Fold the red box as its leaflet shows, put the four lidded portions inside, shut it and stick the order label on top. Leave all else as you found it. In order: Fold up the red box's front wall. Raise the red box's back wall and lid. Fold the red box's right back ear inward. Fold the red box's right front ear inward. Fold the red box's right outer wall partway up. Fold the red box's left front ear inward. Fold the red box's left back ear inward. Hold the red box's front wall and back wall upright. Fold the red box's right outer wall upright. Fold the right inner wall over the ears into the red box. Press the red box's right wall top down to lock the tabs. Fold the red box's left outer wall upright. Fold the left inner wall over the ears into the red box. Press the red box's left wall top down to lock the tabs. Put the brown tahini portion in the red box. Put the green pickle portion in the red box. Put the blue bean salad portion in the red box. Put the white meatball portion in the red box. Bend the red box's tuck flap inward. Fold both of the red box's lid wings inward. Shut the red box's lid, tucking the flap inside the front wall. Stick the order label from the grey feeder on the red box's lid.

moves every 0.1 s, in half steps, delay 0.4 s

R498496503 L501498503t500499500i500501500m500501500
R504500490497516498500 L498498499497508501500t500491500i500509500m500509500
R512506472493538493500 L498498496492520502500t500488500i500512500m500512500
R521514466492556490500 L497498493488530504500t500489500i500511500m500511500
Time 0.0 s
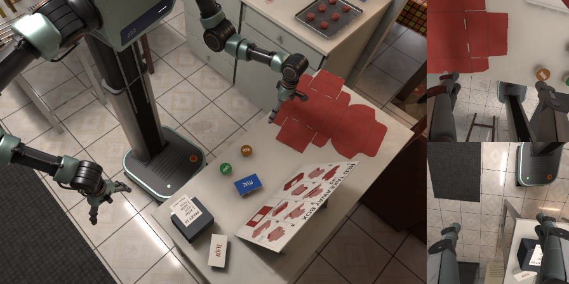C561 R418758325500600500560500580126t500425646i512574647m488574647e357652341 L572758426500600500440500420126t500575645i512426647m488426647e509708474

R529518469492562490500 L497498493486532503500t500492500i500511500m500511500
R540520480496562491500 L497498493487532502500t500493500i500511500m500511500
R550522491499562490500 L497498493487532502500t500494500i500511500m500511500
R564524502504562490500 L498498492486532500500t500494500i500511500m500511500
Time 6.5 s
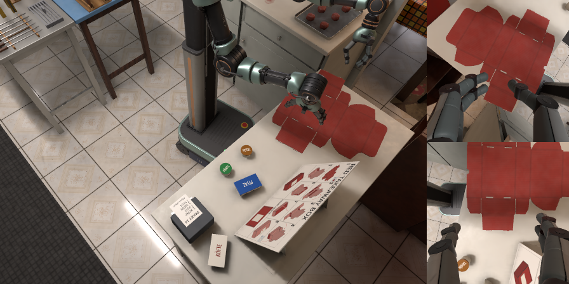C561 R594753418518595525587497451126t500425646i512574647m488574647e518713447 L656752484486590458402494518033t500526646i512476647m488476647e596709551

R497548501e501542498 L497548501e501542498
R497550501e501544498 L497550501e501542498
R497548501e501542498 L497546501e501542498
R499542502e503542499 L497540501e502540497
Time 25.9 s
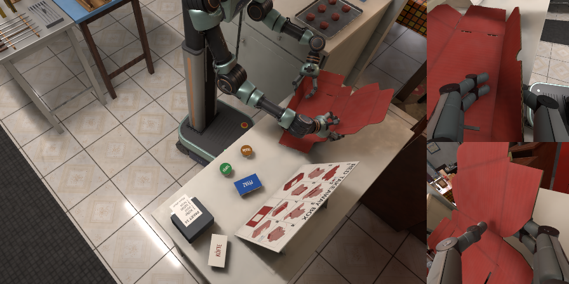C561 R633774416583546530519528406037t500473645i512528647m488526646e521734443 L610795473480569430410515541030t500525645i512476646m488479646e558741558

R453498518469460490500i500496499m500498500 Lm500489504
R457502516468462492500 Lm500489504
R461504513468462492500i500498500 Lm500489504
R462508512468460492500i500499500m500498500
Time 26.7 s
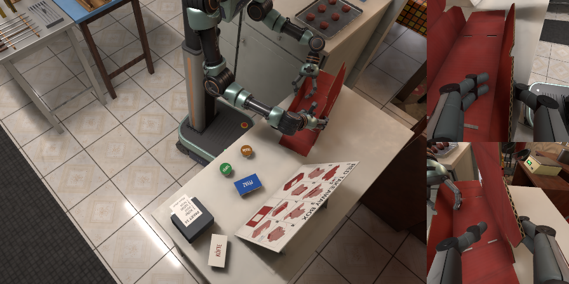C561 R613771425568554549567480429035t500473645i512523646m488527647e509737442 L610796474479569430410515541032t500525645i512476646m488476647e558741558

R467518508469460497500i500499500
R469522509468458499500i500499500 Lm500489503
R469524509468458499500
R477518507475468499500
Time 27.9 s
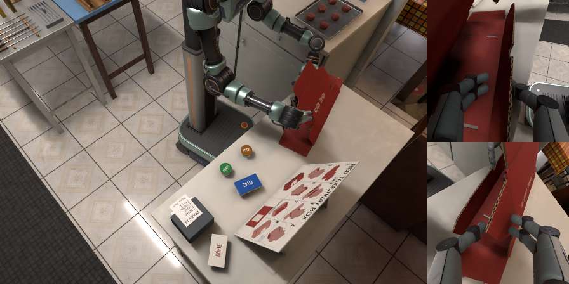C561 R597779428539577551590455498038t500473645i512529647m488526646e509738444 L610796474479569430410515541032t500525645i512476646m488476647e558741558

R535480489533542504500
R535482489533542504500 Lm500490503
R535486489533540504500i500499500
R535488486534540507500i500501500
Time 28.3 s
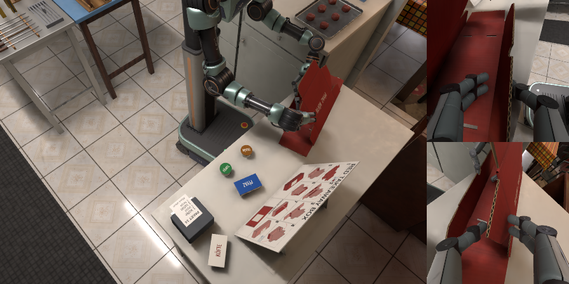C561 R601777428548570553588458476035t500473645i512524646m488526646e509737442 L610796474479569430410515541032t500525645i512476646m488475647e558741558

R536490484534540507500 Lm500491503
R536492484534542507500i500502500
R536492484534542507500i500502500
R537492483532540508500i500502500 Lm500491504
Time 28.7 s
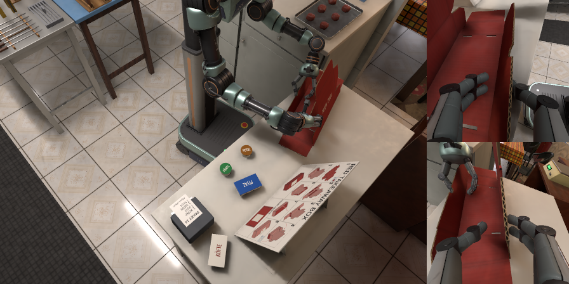C561 R608773425561559553577471443034t500473645i512522646m488526646e508737441 L610796473479569431410515541032t500525645i512476646m488475646e558741558

R538496477532538508500
R541502469532538508500
R540508454531538510500
R533512440530536512500
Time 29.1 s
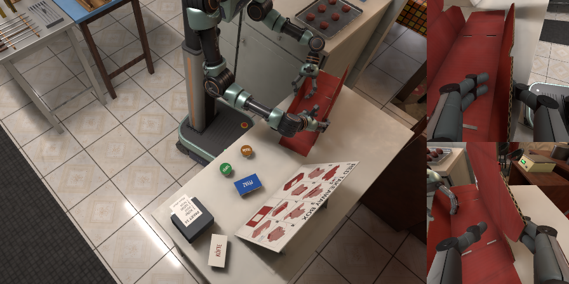C561 R616771422573551546557492418035t500473645i512525646m488527646e509737441 L610796473479569431410515541032t500525645i512476646m488475646e558741558

R516514430524526510500t500502500i500499500m500499500
R490520428507506507500t500512497i500492498m500492498
R475526438491486506500t500502500i500498500m500498500
R474534463477468507500t500506498i500495499m500495499 Lm500491503
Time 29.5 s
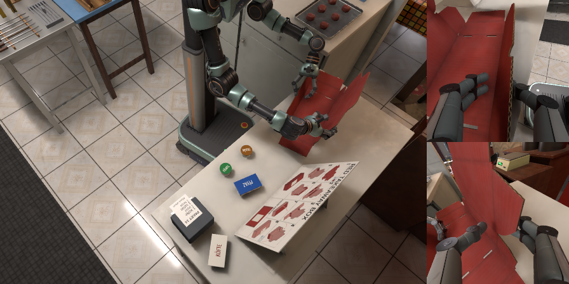C561 R624771414581546537533516407036t500473645i512525646m488526646e513735440 L610796474479569430410515541032t500525645i512476646m488476647e558741558

R479542485470458507500t500496501i500502501m500501501
R483544494465454507500t500497501
R483544494465454507500i500502501
R481542493465454507500
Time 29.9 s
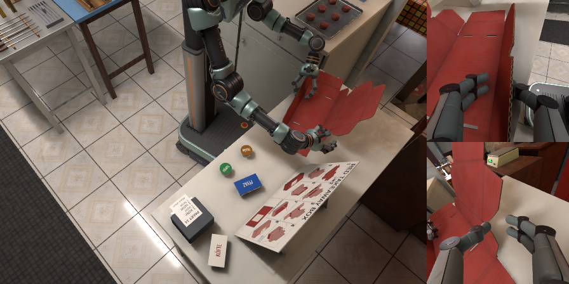C561 R622776400578550538532520407026t500479644i512521646m488523646e517730430 L610796473479569431410515541032t500525645i512476646m488476647e558741558

R480542495464454508500
R482542496464454508500
R485534498470462507500
R492518497483480504500
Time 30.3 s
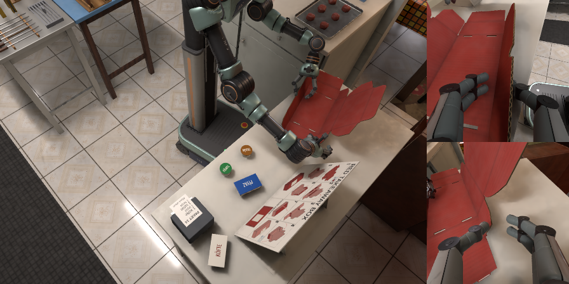C561 R617786399562563547560501420029t500476645i512523646m488523646e526723423 L610796473479569430410515541032t500525645i512476646m488476646e558741558

hold
Lm500491504
hold
R502500501
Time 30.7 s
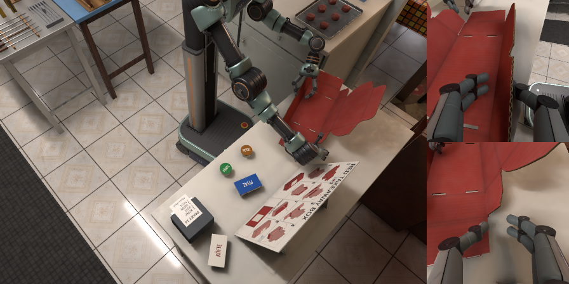C561 R613794398545576547580488442030t500476645i512523646m488523646e535715420 L610796473479569430410515541032t500525645i512476646m488476646e558741558

hold
R504502500 Lm500490503
R504502500
R504500500
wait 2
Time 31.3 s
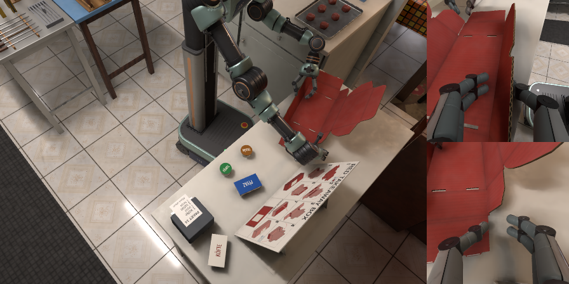C561 R613794398545576547581488442030t500476645i512523646m488523646e535714420 L610796473479569430410515541032t500525645i512476646m488476647e558741558

R519504526
R534508552502498501500
R523504554
R498494541502498501500
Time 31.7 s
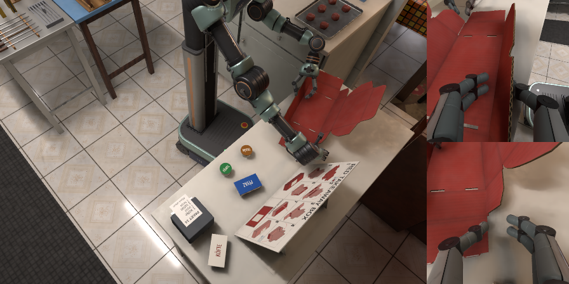C561 R613794398545576547580488442030t500476645i512523646m488523646e537713419 L610796473479569430410515541032t500525645i512476646m488476647e558741558

R476490535
R471484539
R471484546
R486484557 Lm500490503
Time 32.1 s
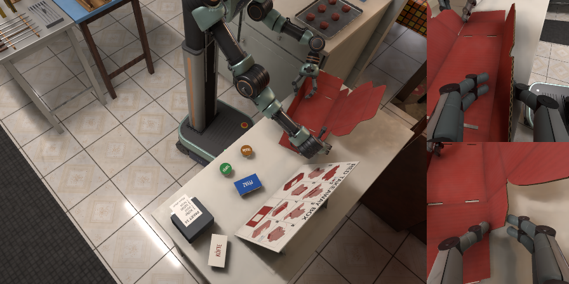C561 R617795407544576548581489443030t500476645i512523646m488523646e538715424 L610796473479569430410515541032t500525645i512476646m488476647e558741558

R503488563
R519492568 Lm500490503
R529498560
R536504548t500504499i500496499m500498499
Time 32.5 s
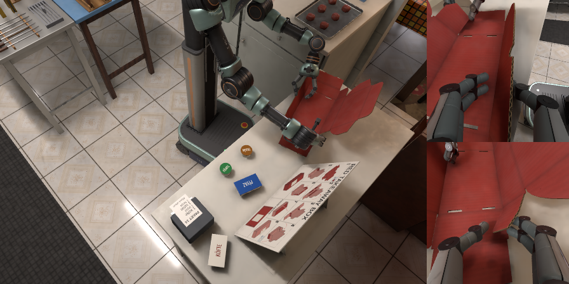C561 R612792415544576548581489443030t500476645i512524647m488523646e526728433 L610796473479569431410515541032t500525645i512476646m488476647e558741558

R541510533t500501500i500499500m500500501
R542514519
R527512505m500501501
R480494483 Lm500492502
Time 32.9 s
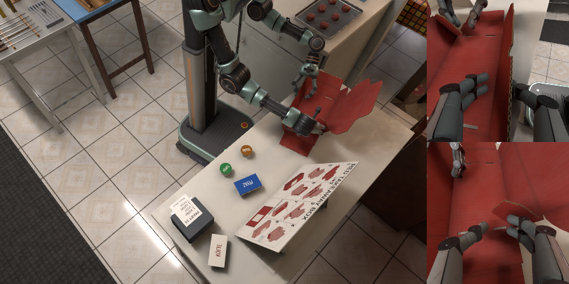C561 R615790428544576548581489443030t500476645i512523646m488523646e524732442 L610796474479569430410515541032t500525645i512476646m488475647e558741558

R438480459 Lm500492502
R425484435t500499500i500501500m500501500 Lm500492503
R429492428
R422496444
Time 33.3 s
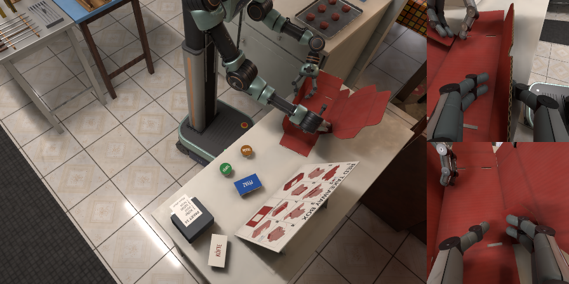C561 R621792431544576548581490443028t500477645i512522646m488522647e531730444 L610796473479569430410515541032t500525645i512476646m488475647e558741558

R408496474
R398494498
R400496513
R406508531
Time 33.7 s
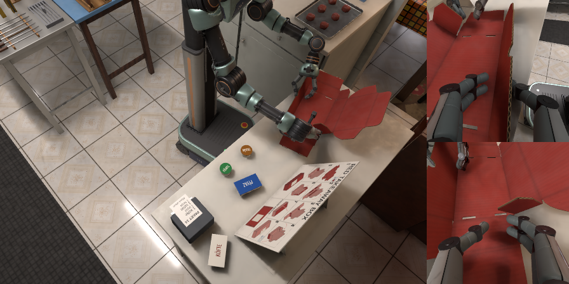C561 R607789418544576548581489443030t500476645i512523646m488523647e520733438 L610796473479569430410515541032t500525645i512476646m488475646e558741558

R420516538
R455512526
hold
Lm500494503
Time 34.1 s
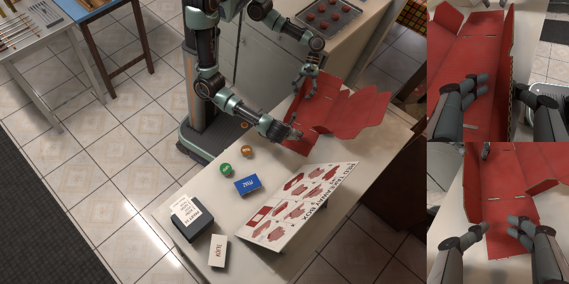C561 R586789418544576548581489443030t500476645i512523646m488523647e500737437 L610796473479569431410515541032t500525645i512476646m488475646e558741558

hold
hold
hold
R501500498 Lm500493503
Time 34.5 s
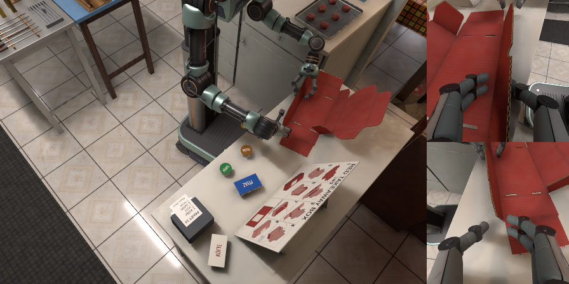C561 R577790423544576548581489443030t500476645i512523646m488523647e488738440 L610796474479569430410515541033t500525645i512476646m488475647e558741558

hold
R501500498 Lm500494503
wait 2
R520500524
R539500543
R554496531
R554494501
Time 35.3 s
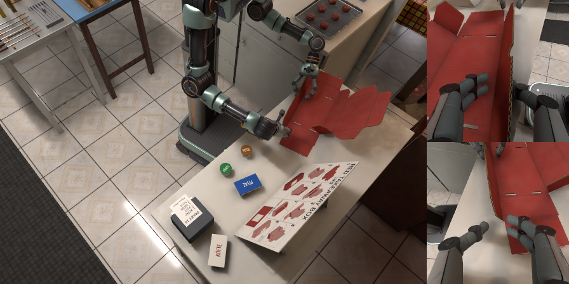C561 R578790422544576548581489443030t500476645i512523646m488523647e488738440 L610796473479569430410515541032t500525645i512476646m488476647e558741558

R557492488
R558490494
R556490512
R555494529t500501500
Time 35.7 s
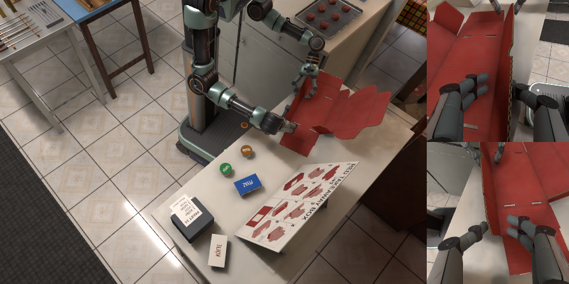C561 R585790428544576548581489443030t500476645i512523646m488523647e494739445 L610796474479569430410515541032t500525645i512476646m488475647e558741558

R548496544 Lm500494502
R542498550
R528500553
R515506552
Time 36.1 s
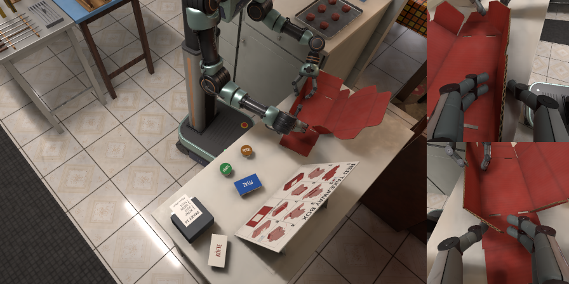C561 R596788428544576548582490443030t500476645i512523646m488523647e505738445 L610796473479569431410515541032t500525645i512476646m488476647e558741558

R499510547t500500501
R491512537
R492508524
hold
